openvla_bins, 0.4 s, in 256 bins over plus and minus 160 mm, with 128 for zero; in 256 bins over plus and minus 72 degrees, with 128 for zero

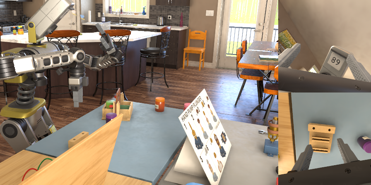R -268 42 1366, -2 96 28, 7 -28 96, 58. L -208 -319 1645, -36 -50 -79, -28 -75 60, 110. Base. Camera 629, 2 -96 -28

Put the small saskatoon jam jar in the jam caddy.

128 128 128 128 128 128 136 94 194 72 127 135 54 255 128 128 128
